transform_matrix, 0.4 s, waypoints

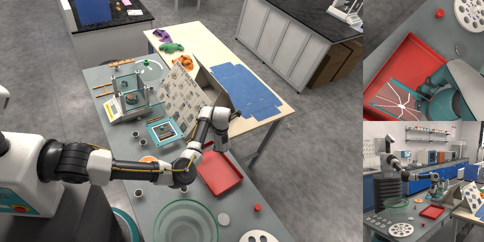R 335 -672 184, 34 25 -91, -74 -53 -43, 0, tips 15 39 124, 24 50 126, 6 51 125, -10 43 56, -22 42 51. Base. Camera -312 -470 1123, 64 -2 -76, 5 -100 6
matrix: 0.582 -0.737 0.344 0.335 -0.813 -0.526 0.250 -0.672 -0.003 -0.425 -0.905 0.184; gripper: 0.000; thumb: 0.015 0.039 0.124; index: 0.024 0.050 0.126; middle: 0.006 0.051 0.125; ring: -0.010 0.043 0.056; little: -0.022 0.042 0.051
base: 0.000 0.000 0.000

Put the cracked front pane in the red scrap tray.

matrix: 0.576 -0.740 0.348 0.350 -0.817 -0.525 0.237 -0.656 0.007 -0.421 -0.907 0.123; thumb: 0.020 0.084 0.094; index: 0.015 0.022 0.109; middle: 0.004 0.031 0.112; ring: -0.010 0.044 0.056; little: -0.021 0.042 0.051
